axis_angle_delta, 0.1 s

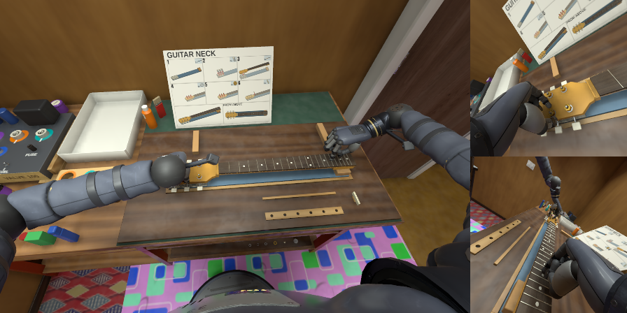R 469 -396 931, -7 34 -94, 9 94 33, 0, tips 21 44 80, 19 40 121, 6 43 75, -10 40 66, -22 39 60. L 479 95 923, 0 -1 -100, -99 -16 0, 10, tips 15 -29 125, 15 -65 125, 7 -43 73, -10 -40 66, -21 -39 59. Base. Head -9 54. Camera 121 -11 1492, 58 -9 -81, -16 -99 0

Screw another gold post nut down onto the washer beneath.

right position: 0.0 -0.1 -0.4; rotation: -0.20 0.97 -0.14 0.2; gripper: 0.0; thumb: 0.0 0.0 0.0; index: -0.1 0.1 0.0; middle: 0.0 0.0 0.0; ring: 0.0 0.0 0.0; little: -0.1 0.0 0.0
left position: 0.0 0.0 -0.1; rotation: 0.04 0.00 1.00 20.2; gripper: 0.2; thumb: 0.0 -0.6 0.0; index: 0.1 0.5 0.0; middle: 0.0 0.0 0.0; ring: 0.0 0.0 -0.1; little: 0.0 0.0 0.0
base: 0.0 0.0 0.0
